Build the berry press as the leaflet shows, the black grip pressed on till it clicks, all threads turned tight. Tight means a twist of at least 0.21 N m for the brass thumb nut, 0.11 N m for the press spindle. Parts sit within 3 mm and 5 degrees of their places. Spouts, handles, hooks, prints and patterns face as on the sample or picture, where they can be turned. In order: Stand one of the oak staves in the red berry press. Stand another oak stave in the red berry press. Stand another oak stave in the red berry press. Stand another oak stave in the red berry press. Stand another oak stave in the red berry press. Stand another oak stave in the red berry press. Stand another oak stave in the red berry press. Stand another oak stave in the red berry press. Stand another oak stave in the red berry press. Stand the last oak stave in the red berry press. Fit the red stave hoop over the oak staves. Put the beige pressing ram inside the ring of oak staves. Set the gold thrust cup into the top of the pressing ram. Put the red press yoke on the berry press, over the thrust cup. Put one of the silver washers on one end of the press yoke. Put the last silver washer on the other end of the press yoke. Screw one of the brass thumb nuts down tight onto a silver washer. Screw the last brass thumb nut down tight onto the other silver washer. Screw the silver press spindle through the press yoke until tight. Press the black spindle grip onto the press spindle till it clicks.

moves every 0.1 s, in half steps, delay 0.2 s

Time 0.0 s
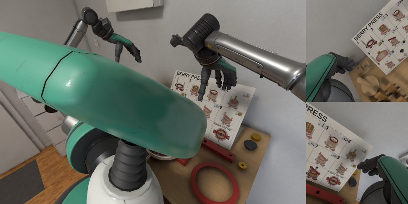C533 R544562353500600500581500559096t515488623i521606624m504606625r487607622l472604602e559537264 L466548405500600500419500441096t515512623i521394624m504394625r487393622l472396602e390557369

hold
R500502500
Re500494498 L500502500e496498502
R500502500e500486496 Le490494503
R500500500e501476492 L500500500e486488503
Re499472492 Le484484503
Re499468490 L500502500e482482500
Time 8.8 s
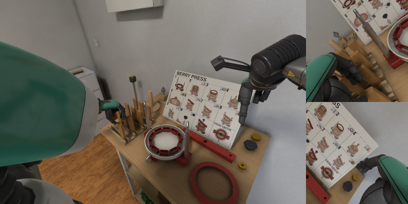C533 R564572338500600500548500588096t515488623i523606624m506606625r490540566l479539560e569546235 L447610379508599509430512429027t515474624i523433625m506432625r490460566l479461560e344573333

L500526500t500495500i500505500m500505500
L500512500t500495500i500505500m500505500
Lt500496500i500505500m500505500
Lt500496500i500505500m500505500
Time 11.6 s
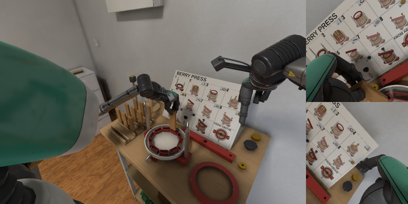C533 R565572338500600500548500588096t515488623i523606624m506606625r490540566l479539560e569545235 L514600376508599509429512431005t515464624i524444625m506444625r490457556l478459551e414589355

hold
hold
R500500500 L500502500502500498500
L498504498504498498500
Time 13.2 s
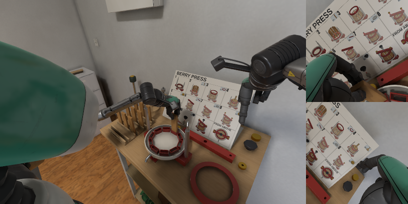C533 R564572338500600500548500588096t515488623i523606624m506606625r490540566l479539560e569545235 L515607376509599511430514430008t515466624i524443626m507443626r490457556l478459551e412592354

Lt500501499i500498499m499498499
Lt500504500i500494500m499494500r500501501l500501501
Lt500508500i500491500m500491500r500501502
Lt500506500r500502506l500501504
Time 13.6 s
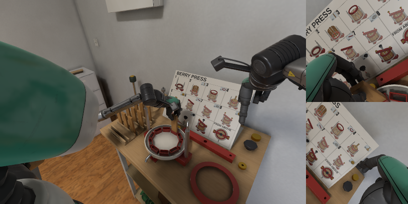C533 R564572338500600500548500588096t515488623i523606624m506606625r490540566l479539560e569545235 L515607376509599511430514431014t515468624i524440625m505439625r490457556l478459551e412592353

Lr500501504
L500496498r500503504l501501506
L500484500r500502503
L498468502r500501503l501501504e501482508
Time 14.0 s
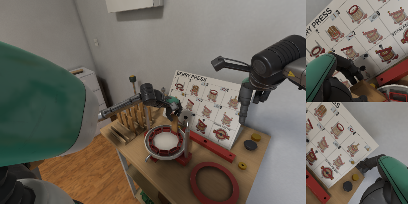C533 R564572338500600500548500588096t515488623i523606624m506606625r490540566l479539560e569545235 L515607376509599511430514430027t515474624i524432625m506432625r490460561l478460556e412592353

L486462517
L473464534r500500502
L457464556r500499502
L442462569
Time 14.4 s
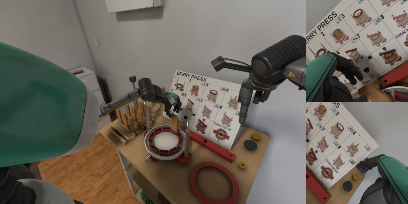C533 R565572338500600500548500588096t515488623i523606624m506606625r490540566l479539560e569545235 L512601379509599512430514430027t515474624i524432625m506432625r490461564l479461559e411589355

L429464574
L421466569
L411476556e429488504
L400486541e416492498
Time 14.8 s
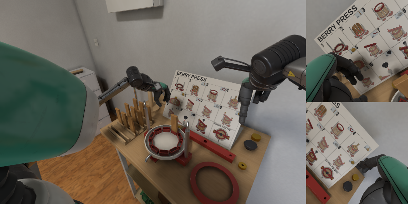C533 R564572338500600500548500588096t515488623i523606624m506606625r490540566l479539560e569545235 L499594394509599511430514430027t515474624i524432625m506432625r490460566l479461560e401586357

L394502517
L394514494
L398526477
L405536467500502502500
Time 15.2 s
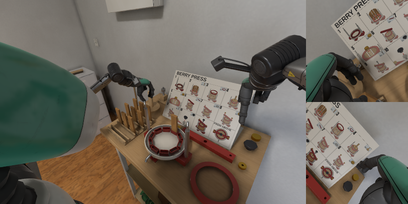C533 R564572338500600500548500588096t515488623i523606624m506606625r490540566l479539560e569545235 L478593398509599511430514430027t515474624i524432625m506432625r490460566l479461560e382586355

L421542465
L437540466
L458532474
L475524484
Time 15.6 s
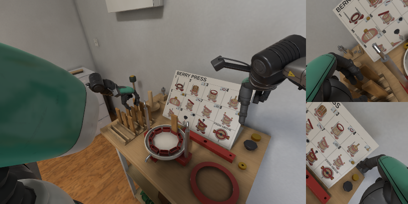C533 R564572338500600500548500588096t515488623i523606624m506606625r490540566l479539560e569545235 L460602391509599511429514431027t515474624i524432625m506432625r490460566l479461560e363586346

L491514493
hold
hold
hold
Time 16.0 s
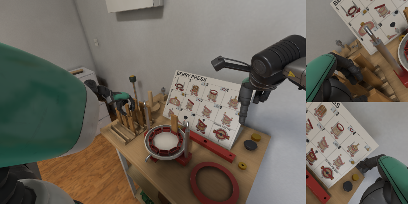C533 R564572338500600500548500588096t515488623i523606624m506606625r490540566l479539560e569545235 L458605390509599511429514431027t515474624i524432625m506432625r490460566l479461560e358585344

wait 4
L500514502
L500530502498502502500
L500544502
L500546500t500499500i499501500m500502500e495502493
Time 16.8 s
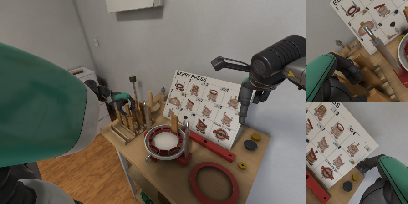C533 R564572338500600500548500588096t515488623i523606624m506606625r490540566l479539560e569545235 L458607390508599510429513431027t515474624i524432625m506432625r490460566l479461560e358586343

L500540500t500497500i499503500m500504500
L500526500
L500514500t500497500i500503500m500504500
Li500503500m501504500
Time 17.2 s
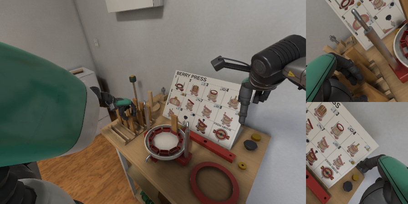C533 R564572338500600500548500588096t515488623i523606624m506606625r490540566l479539560e569545235 L458615390508599509428512431023t515473624i523434625m506435625r490460566l479461560e357587342

L500500500t500498500i500503500m501504500
Lt500497500i500503500m500504500
Li500503500m500505500
Lt500497500i500503500m500505500
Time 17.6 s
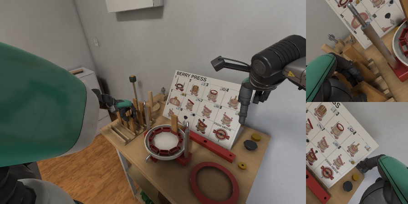C533 R564572338500600500548500588096t515488623i523606624m506606625r490540566l479539560e569545235 L458616390508599509428512431017t515470624i523438625m507439625r490460566l479461560e357587342

Lt500497500i500504500m500505500
Lt500502500m499500500
Li500504500
Li500504500
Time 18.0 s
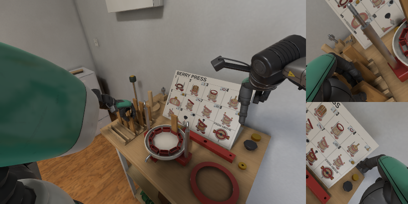C533 R564572338500600500548500588096t515488623i523606624m506606625r490540566l479539560e569545235 L458616390508599509428512431010t515468624i524442625m506444626r490460566l479461560e357587342

Li500504500m501500500
Li500505500
Lt501483495i498507497m500508496r500500499l500500499
Lt504465485i496515492m499516491r500500497l500500497
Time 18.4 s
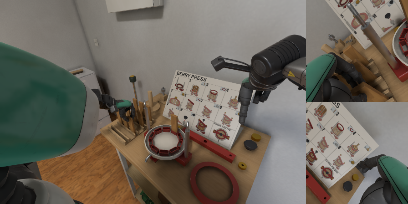C533 R564572338500600500548500588096t515488623i523606624m506606625r490540566l479539560e569545235 L458616390508599509428512431011t515471624i524446626m507443625r490460566l479461560e357587342

L500496500t507454474i495521487m498520487l501500497
L500480498t507457475r500500497
L500460496t507457475i496523488m495521488r500500497l501499497
L505448486500504500500
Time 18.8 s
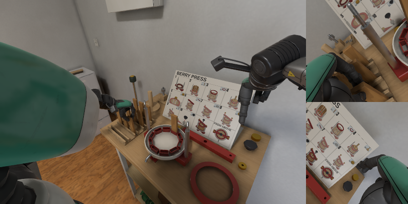C533 R564572338500600500548500588096t515488623i523606624m506606625r490540566l479539560e569545235 L458616390508599509428512431005t515466623i523446625m508446624r490460563l479461557e357587342

L512440475500510500500r500500497l500500498
L526432458500514500500i495524487m498521487r500500497l500500498
L541428445500518500500
L558434439500522500500
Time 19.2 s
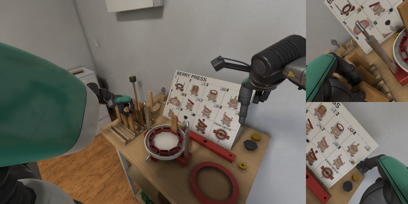C533 R564572338500600500548500588096t515488623i523606624m506606625r490540566l479539560e569545235 L460605387508599509426512434005t515466623i523446625m507446624r491460560l479461554e360585345

L568444438500526500500r499499498l500499499
L580460439498526500500
L587472444498526500500
L595486448498526498500r500498499l500499499
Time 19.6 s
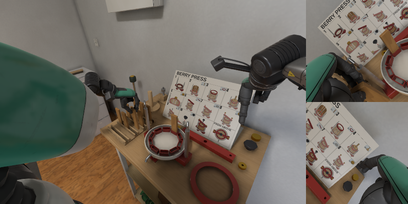C533 R564572338500600500548500588096t515488623i523606624m506606625r490540566l479539560e569545235 L472592374510599508416512447005t515466623i524446625m506446624r490460557l479460552e373586352

L598494455500528498500
L602504463500528498500
L605512473500526498500
L603524489500524498500
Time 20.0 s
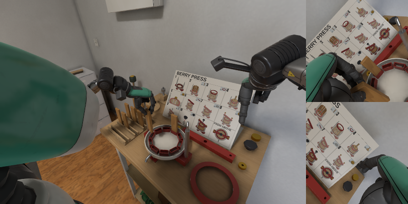C533 R564572338500600500548500588096t515488623i523606624m506606625r490540566l479539560e569545235 L491590364511599506408512464005t515466623i524446625m506446624r490458556l478459551e392587356

L600530505500522498500
L585534518500518498500
L564534526500514498500
L540530524500510498500
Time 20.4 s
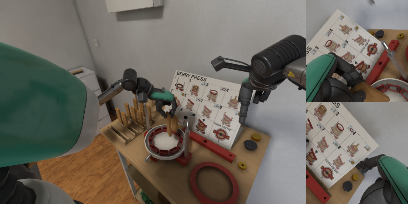C533 R564572338500600500548500588096t515488623i523606624m506606625r490540566l479539560e569545235 L512595362512599504403512480005t515466623i524446625m506446624r490458556l478459551e409588356

L520524518
L507514509
hold
hold
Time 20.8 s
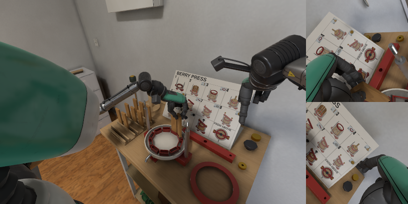C533 R564572338500600500548500588096t515488623i523606624m506606625r490540566l479539560e569545235 L520600366512599503402513486005t515466623i524446625m506446624r490458556l478459551e413589355

hold
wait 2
L502502502502498502500
L504506502506498503500e502492502
L502510500506498503500
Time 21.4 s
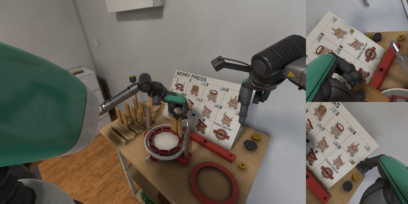C533 R564572338500600500548500588096t515488623i523606624m506606625r490540566l479539560e569545235 L520601367513599503402513485005t515466623i524446625m506446624r490458556l478459551e413589355

L500510500
L500512500
L500512500
L500512498
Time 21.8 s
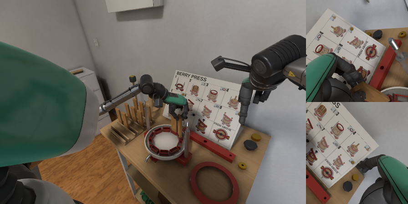C533 R564572338500600500548500588096t515488623i523606624m506606625r490540566l479539560e569545235 L520603367511599506402512485005t515466623i524446625m506446624r490458556l478459551e413589355

L498510500
L498510500
L500510500t505464482i495520490m499518489
L500512500t502485496i498508497m500507497
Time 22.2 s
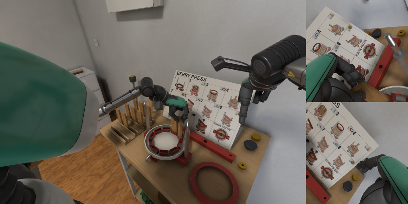C533 R564572338500600500548500588096t515488623i523606624m506606625r490540566l479539560e569545235 L520605367511599506402512485005t515466623i524446625m506446624r490458556l478459551e412590354

L500510500t500501500i500499500m500499500
L500508500
L500502498t500501499i500498500m500498500
Lt500501500i500498500m500498500
